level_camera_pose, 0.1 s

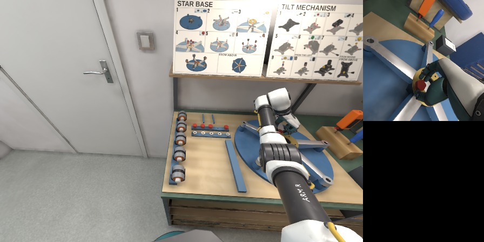R 548 491 473, 0 100 -1, 96 0 -29, 30, tips 17 24 124, 24 68 125, 6 69 125, -10 43 56, -22 42 51. Base. Head -13 35. Camera 607, 2 67 74, 100 -2 0
R637623368500600499596500471030t500500500i500500500m500500500r500500500l500500500 B500500500 E500500

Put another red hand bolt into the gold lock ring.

R633618369500600500597500476032t499499500i500501500m500501500r500498503l501497503
